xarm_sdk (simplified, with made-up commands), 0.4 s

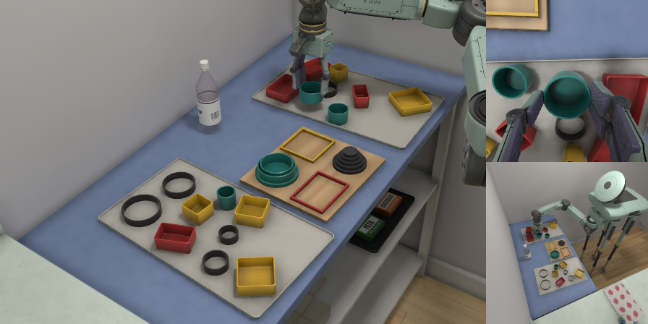R 724 -185 76, 0 1 -100, 100 -2 0, 60. Base. Camera 49 944 883, 49 -61 -62, -81 -59 -6
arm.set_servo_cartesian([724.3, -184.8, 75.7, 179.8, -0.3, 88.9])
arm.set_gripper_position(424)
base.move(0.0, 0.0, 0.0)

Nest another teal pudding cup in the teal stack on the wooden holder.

arm.set_servo_cartesian([702.2, -106.2, 103.3, 179.9, -0.3, 89.0])
arm.set_gripper_position(382)
